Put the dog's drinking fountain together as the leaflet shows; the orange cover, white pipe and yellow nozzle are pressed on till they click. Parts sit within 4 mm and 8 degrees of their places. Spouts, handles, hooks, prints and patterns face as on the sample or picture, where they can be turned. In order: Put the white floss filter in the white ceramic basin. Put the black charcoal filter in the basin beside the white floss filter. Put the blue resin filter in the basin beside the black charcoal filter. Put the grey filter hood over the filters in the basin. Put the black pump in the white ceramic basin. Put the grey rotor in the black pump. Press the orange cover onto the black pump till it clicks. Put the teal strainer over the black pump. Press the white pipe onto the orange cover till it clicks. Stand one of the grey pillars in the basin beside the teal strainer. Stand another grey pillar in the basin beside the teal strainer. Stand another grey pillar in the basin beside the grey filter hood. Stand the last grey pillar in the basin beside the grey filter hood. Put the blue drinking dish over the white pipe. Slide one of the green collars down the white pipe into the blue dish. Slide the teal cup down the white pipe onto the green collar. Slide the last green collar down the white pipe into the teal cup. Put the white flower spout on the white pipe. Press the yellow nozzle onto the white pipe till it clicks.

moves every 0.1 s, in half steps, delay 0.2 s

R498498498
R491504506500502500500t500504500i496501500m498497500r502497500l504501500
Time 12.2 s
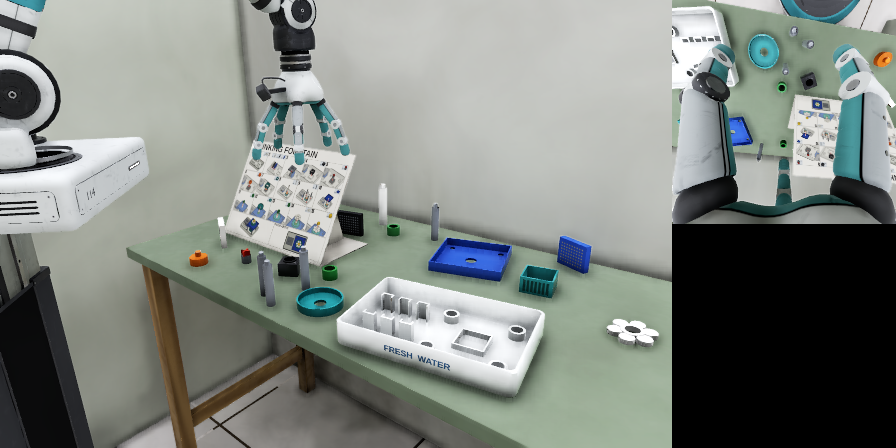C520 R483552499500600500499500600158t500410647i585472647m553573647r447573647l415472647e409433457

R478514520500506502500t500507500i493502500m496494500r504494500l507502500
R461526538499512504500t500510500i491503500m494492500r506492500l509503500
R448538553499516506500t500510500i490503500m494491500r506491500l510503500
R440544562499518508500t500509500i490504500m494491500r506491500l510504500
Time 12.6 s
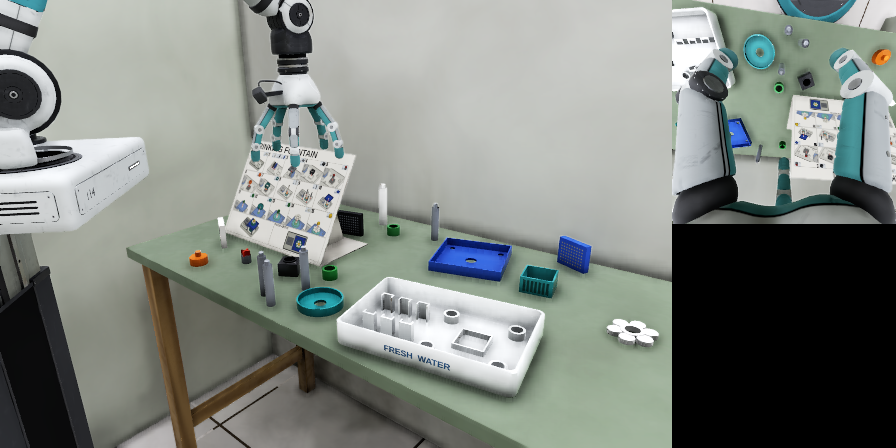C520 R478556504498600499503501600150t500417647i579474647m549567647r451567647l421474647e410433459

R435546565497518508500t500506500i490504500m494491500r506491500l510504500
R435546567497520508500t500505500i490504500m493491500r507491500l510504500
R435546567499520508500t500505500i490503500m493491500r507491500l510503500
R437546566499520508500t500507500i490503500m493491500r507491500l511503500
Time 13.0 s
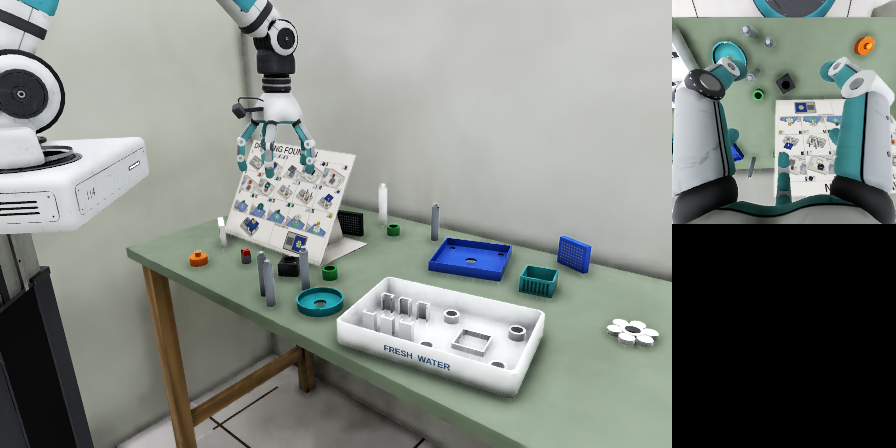C520 R465566518493600497517504598126t500427647i567479647m541556647r459556647l433479647e412437468

R437546566497518508500t500508500i489503500m493491500r507491500l511503500
R435546565497518508500t500508500i490503500m497497500r503497500l509503500
R435546565497520508500t500508500i496501500m497496500r503496500l504501500
R437546566497520508500t500509500i497501500m498497500r502497500l503501500
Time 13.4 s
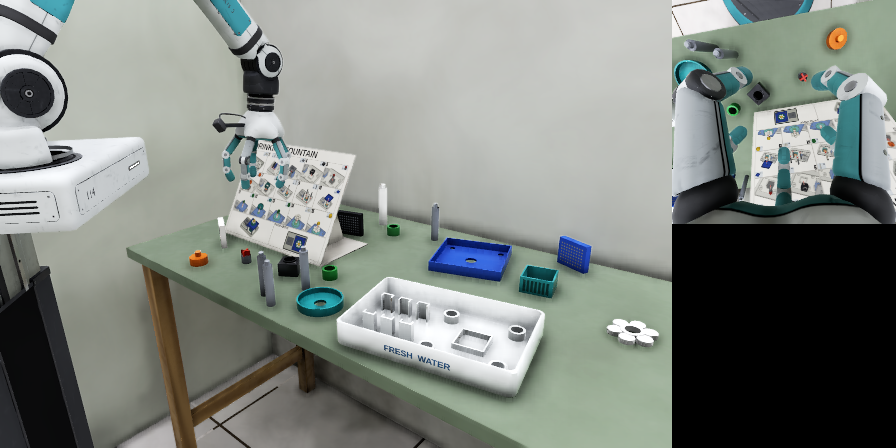C520 R452576533487599495531508595104t500435647i555482647m534547647r466547647l445482647e414442479

R437546566497520508500t500499500m500499500r500499500
R435546565497518508500t500506499i486505498m492488498r508488498l514505498
R435546565497518508500t500501500i499500500m499499500r501499500l501500500
R437546566497520508500t500504500
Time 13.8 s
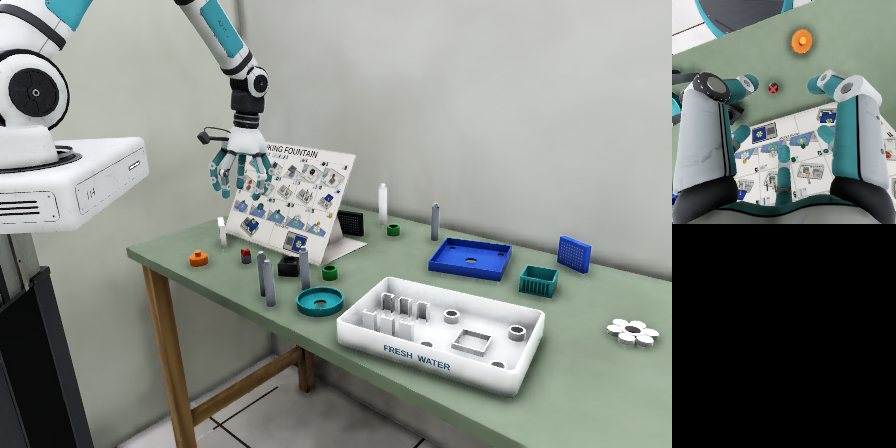C520 R440585546482598494542513590098t500440647i552483647m533545647r467545647l448483647e414448489

R437546568495520507500t500503500
R439544564495518507500i503499500l497499500
R444542559497516508500
R455532545497514506500
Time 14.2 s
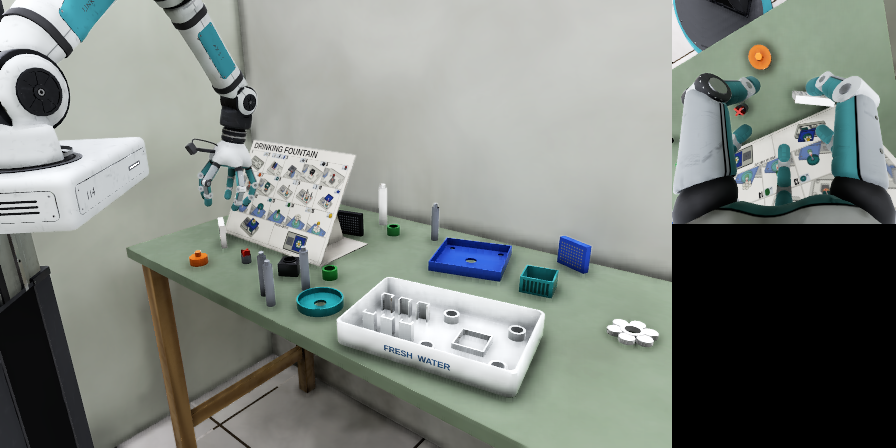C520 R426596561476597493554520582092t500445647i551483647m531543647r469543647l449483647e412458501

R468520529497510504500
R483510515
hold
hold
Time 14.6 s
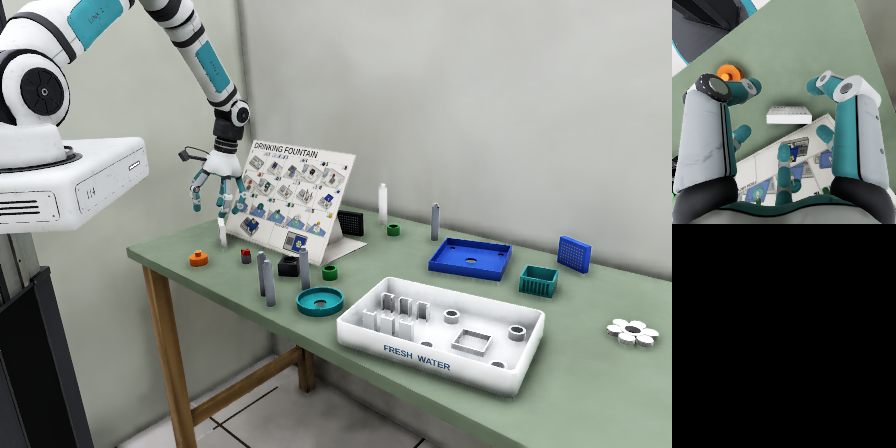C520 R417602570472596492560524576092t500446647i551483647m531544647r469544647l449483647e409467510

R500498498
hold
hold
R498496498
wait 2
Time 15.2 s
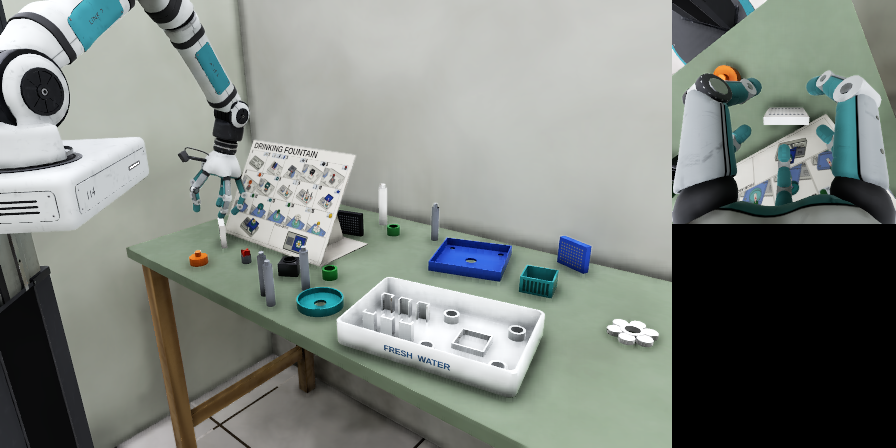C520 R417603570472596492560524576092t500446647i551483647m531544647r469544647l449483647e409467510

R498500498
R500508500
R499518504
R499532504
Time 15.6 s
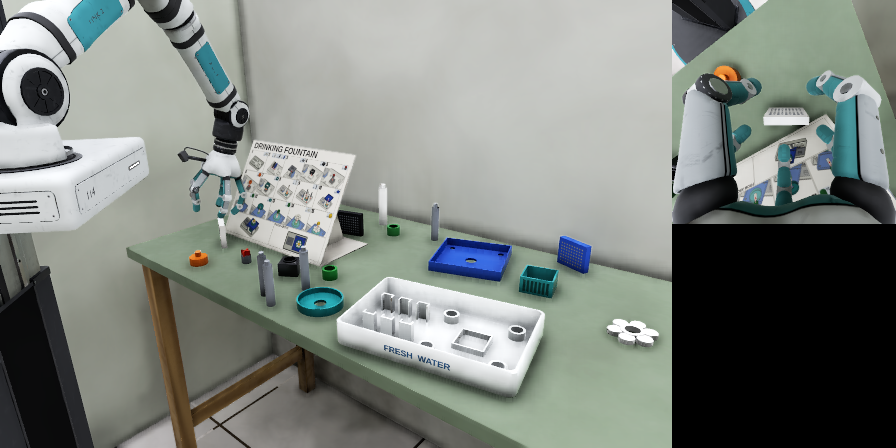C520 R417603570472596492560524576092t500446647i551483647m531544647r469544647l449483647e409467510

R498542502
R498540498
R498530498
R500516498
